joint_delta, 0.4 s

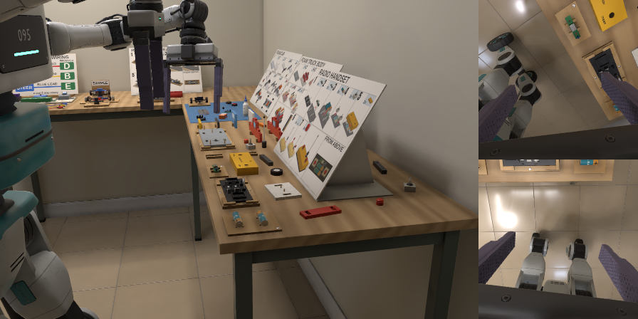R joints 110 6 -85 92 -70 96 -92, 370 43 259, 0 0 -100, 0 -100 0, 128. L joints 89 69 -78 104 -72 93 -67, 420 295 186, -4 -30 -95, 97 -24 3, 128. Torso joints 366. Base. Camera 536 -840 401, 1 95 -30, 100 -1 -2

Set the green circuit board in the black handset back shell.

R501500500500501500500500 L635423338454466489643500
